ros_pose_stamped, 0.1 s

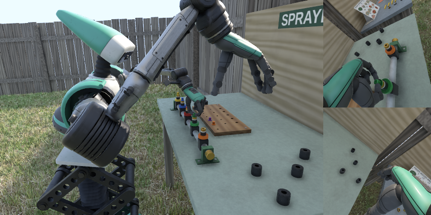R 452 -398 356, 1 0 -100, 100 0 1, 96, tips 15 -12 123, 21 106 124, 4 106 125, -13 107 122, -28 104 102. L 465 58 120, 3 -5 -100, -55 83 -6, 2, tips 17 -34 106, 20 -57 108, 7 -45 63, -11 -43 56, -22 -42 51. Base. Camera 217 -890 485, 9 95 -31, 99 -11 -5
right_pose: {position: {x: 0.4522, y: -0.3977, z: 0.3559}, orientation: {x: 0.707, y: 0.708, z: 0.001, w: 0.004}}
right_gripper: {position: 0.0960}
right_thumb: {thumb_x: 0.0149, thumb_y: -0.0121, thumb_z: 0.1231}
right_index: {index_x: 0.0211, index_y: 0.1057, index_z: 0.1242}
right_middle: {middle_x: 0.0039, middle_y: 0.1063, middle_z: 0.1253}
right_ring: {ring_x: -0.0125, ring_y: 0.1067, ring_z: 0.1216}
right_little: {little_x: -0.0281, little_y: 0.1044, little_z: 0.1022}
left_pose: {position: {x: 0.4650, y: 0.0583, z: 0.1203}, orientation: {x: -0.287, y: 0.957, z: -0.027, w: 0.009}}
left_gripper: {position: 0.0019}
left_thumb: {thumb_x: 0.0174, thumb_y: -0.0338, thumb_z: 0.1062}
left_index: {index_x: 0.0196, index_y: -0.0569, index_z: 0.1082}
left_middle: {middle_x: 0.0067, middle_y: -0.0446, middle_z: 0.0628}
left_ring: {ring_x: -0.0106, ring_y: -0.0428, ring_z: 0.0562}
left_little: {little_x: -0.0221, little_y: -0.0420, little_z: 0.0510}
base: {forward: 0.0000, left: 0.0000, turn_left: 0.000}

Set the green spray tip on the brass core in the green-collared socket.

right_pose: {position: {x: 0.4525, y: -0.3976, z: 0.3558}, orientation: {x: 0.707, y: 0.708, z: 0.001, w: 0.003}}
right_thumb: {thumb_x: 0.0149, thumb_y: -0.0120, thumb_z: 0.1231}
right_index: {index_x: 0.0211, index_y: 0.1056, index_z: 0.1242}
left_pose: {position: {x: 0.4651, y: 0.0587, z: 0.1191}, orientation: {x: -0.287, y: 0.957, z: -0.026, w: 0.009}}
left_gripper: {position: 0.0005}
left_thumb: {thumb_x: 0.0173, thumb_y: -0.0363, thumb_z: 0.1047}
left_index: {index_x: 0.0196, index_y: -0.0529, index_z: 0.1057}
left_middle: {middle_x: 0.0067, middle_y: -0.0447, middle_z: 0.0628}
left_ring: {ring_x: -0.0108, ring_y: -0.0431, ring_z: 0.0561}
left_little: {little_x: -0.0216, little_y: -0.0415, little_z: 0.0513}
base: {forward: 0.0001, left: 0.0001, turn_left: 0.000}
